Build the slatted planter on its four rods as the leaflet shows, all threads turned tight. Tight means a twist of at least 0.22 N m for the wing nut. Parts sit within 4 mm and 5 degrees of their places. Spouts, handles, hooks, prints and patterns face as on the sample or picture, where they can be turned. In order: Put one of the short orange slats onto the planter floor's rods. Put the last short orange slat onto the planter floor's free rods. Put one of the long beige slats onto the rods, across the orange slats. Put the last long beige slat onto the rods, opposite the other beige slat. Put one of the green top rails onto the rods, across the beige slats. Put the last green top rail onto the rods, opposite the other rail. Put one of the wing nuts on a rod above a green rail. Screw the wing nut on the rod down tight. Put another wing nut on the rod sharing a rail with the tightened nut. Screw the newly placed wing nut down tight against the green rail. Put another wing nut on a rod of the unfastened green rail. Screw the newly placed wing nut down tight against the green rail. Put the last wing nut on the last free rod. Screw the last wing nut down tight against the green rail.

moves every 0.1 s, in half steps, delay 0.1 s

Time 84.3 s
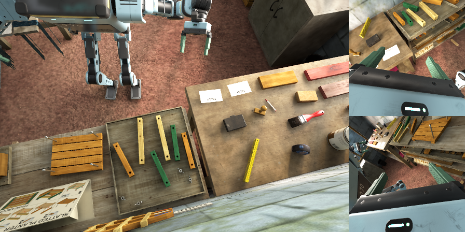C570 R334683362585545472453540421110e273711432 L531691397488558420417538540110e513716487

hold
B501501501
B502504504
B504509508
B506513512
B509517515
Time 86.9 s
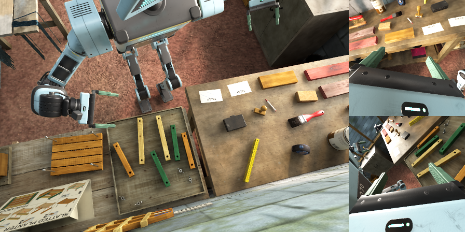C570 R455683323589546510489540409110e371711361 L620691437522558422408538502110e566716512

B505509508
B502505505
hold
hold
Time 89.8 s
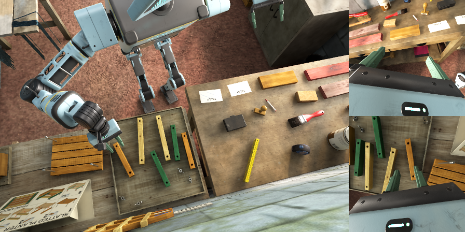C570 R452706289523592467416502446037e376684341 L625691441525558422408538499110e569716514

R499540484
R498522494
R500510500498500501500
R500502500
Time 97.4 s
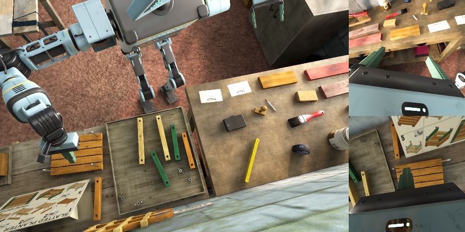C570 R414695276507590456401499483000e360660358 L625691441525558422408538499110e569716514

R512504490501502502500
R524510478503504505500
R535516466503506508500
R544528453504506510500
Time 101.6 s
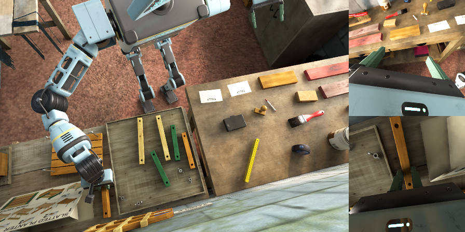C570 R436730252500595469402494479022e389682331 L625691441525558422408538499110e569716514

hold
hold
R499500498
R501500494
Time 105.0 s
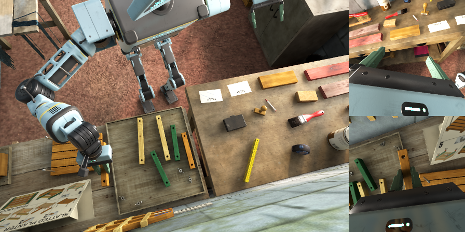C570 R442701269508589456402500482021e379674336 L625691441525558422408538499110e569716514

R454486577503508501500
R456496561502506499500
R467502542
R481504526
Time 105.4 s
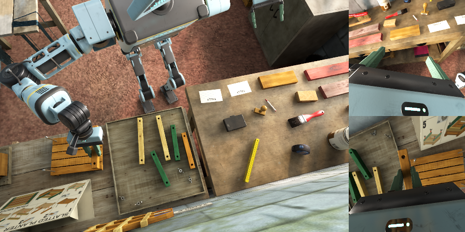C570 R432698284506590456401500487021e367667348 L625691441525558422408538499110e569716514

R493504511
hold
hold
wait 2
R493502497
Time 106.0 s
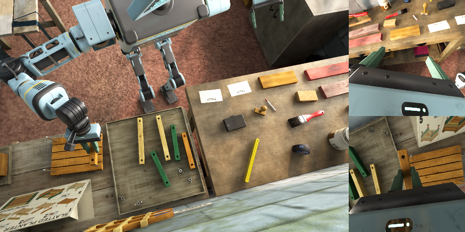C570 R430699286506590456401500487021e364665352 L625691441525558422408538499110e569716514

R489504493
R484510489
R481516488
R485518491
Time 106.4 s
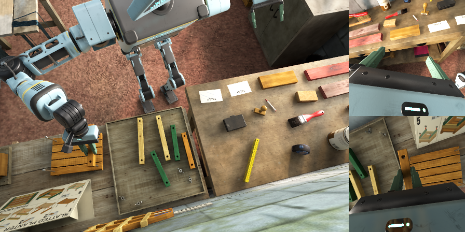C570 R428700284506590456401500487021e363664353 L625691441525558422408538499110e569716514

R490516495
R496516498
R500514500
R502510499500502500500
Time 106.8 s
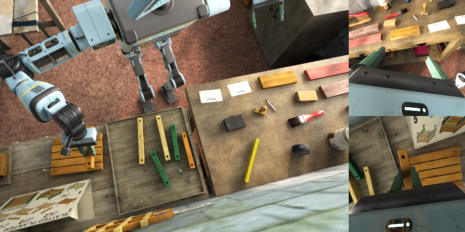C570 R426704283506590457401500487021e362663354 L625691441525558422408538499110e569716514

R502506499
hold
R500500500
hold
hold
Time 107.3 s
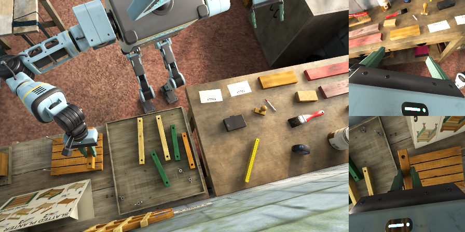C570 R426705283506590457401500487021e362664354 L625691441525558422408538499110e569716514

R500506500
R500514500
R500526500
R501538502
R501548502
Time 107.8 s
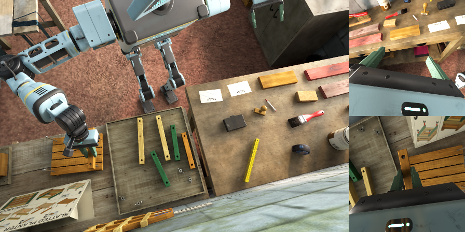C570 R426708283506590457401500488021e362664354 L625691441525558422408538499110e569716514

R500554500
R500552500
R500544500
R500534500
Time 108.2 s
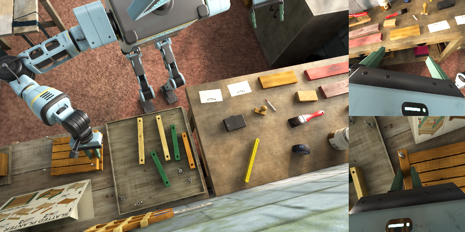C570 R426720283506590457401500487021e362665354 L625691441525558422408538499110e569716514

R500522500
R500512500
R498506501
hold
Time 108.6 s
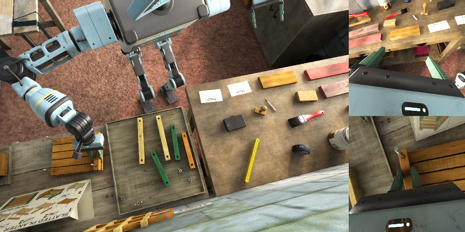C570 R426725283506590456401500487021e362666354 L625691441525558422408538499110e569716514

hold
R500506500
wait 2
R500502500
R500502500500500500514
R500500500
hold
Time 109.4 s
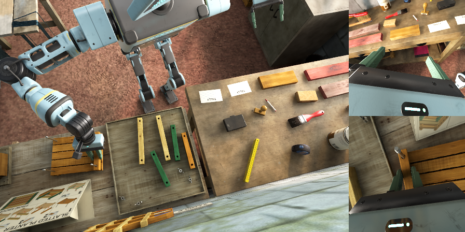C570 R426725283505590456401500487031e362666354 L625691441525558422408538499110e569716514

hold
R498498501
R498490501
R500478500
R502458499
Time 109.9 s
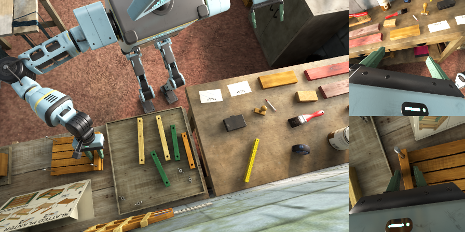C570 R426724283505590456401500487035e362666354 L625691441525558422408538499110e569716514

R503440501500500500495
R513428501
R525426503500498500500
R546434506e524512463
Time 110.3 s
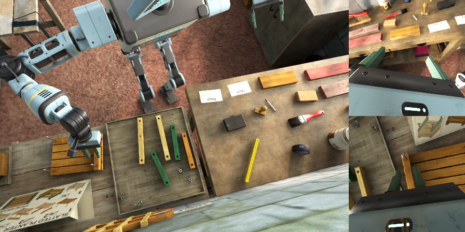C570 R427712283505590456401500488030e362665354 L625691441525558422408538499110e569716514

R565450509500498500500
R586472512498498501500
R597490515498498501500
R603500518497496499500
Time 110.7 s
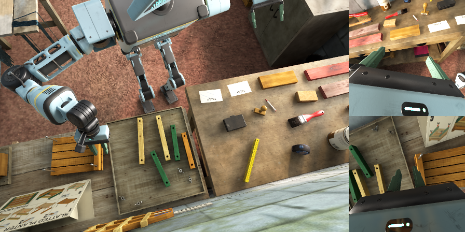C570 R440701286506590456401500486030e370669344 L625691441525558422408538499110e569716514

R604508519
R603512520497498499500
R604516519497496499500
R602522519497496499500e584524457
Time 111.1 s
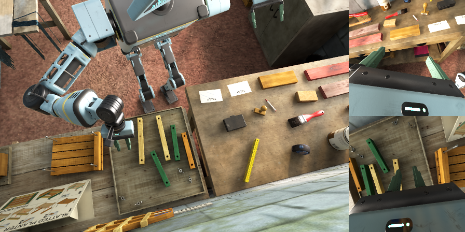C570 R463702290507589455401500484030e387678331 L625691441525558422408538499110e569716514

R602524519497496499500
R603524518
R602524516499496498500
R603522513497496499500e587498476
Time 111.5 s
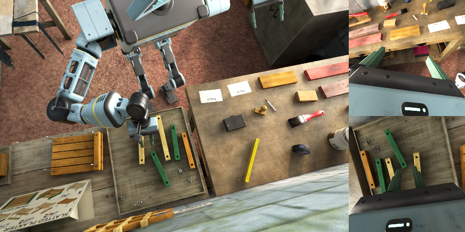C570 R485707294508588454402499481030e407683322 L625691441525558422408538499110e569716514

R601522510497496499500e587488480
R601518507
R601518507499496498500
R589514505
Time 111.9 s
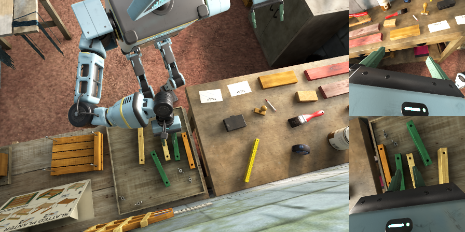C570 R508712297510588453402499479030e428683319 L625691441525558422408538499110e569716514

R569510504499498498500
R546506502499498498500
R529504501
R514502500
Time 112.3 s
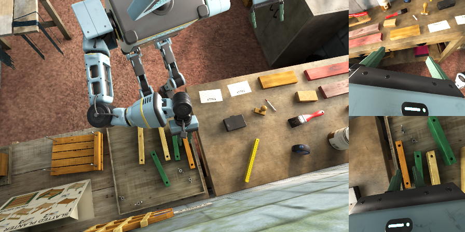C570 R523714298511587452403500477030e442684319 L625691441525558422408538499110e569716514

hold
hold
hold
hold
Re497486495
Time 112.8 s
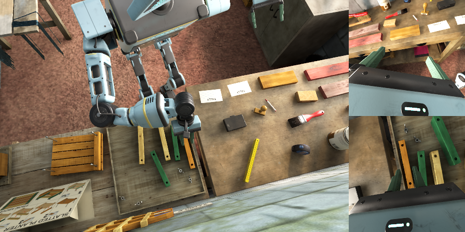C570 R525715298511587452403500477030e444684320 L625691441525558422408538499110e569716514

Re492468491
Re491454489
Re494448490
Re495448492
